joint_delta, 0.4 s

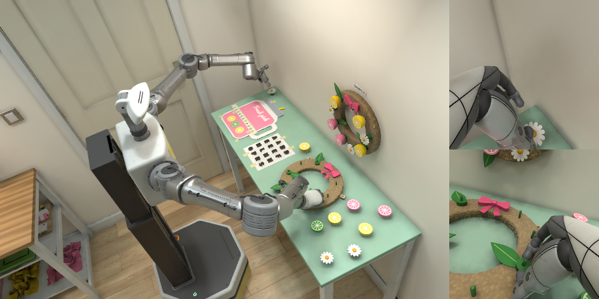R joints 82 80 -110 111 -150 27 -68, 589 -331 26, 12 34 -93, 98 -21 5, 9, tips 17 32 122, 18 69 124, 7 47 73, -11 45 65. L joints 76 61 -88 60 -124 56 -60, 815 481 90, 46 -11 -88, -24 -97 0, 21, tips 15 -24 122, 17 -77 123, 7 -47 80, -11 -43 71. Torso joints 669. Base. Camera 155 -1113 1301, 13 71 -70, 90 -37 -21

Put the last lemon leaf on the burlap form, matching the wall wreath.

R502501499500502499498509t499493500i499507499m500500502r500499502 L500500500500500500500499t500499500i500500500m500500500r500500500 B500500500
